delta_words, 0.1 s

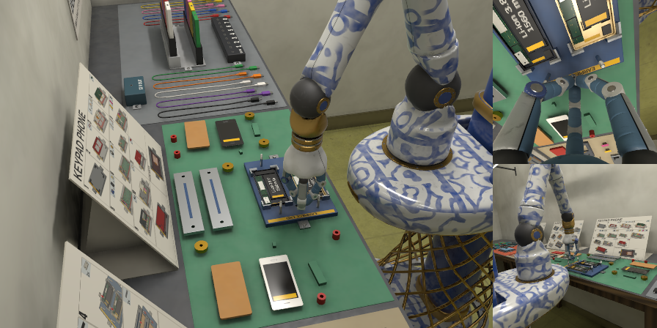R 113 714 785, 0 100 0, 78 0 -63, 4, tips 0 -9 147, 9 5 147, -9 5 147. Base. Camera 768, -1 62 79, 100 1 0

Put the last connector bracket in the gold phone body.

R right 6 away 30 ccw 23 close 3t500503499i495497497m505497497 B500500500
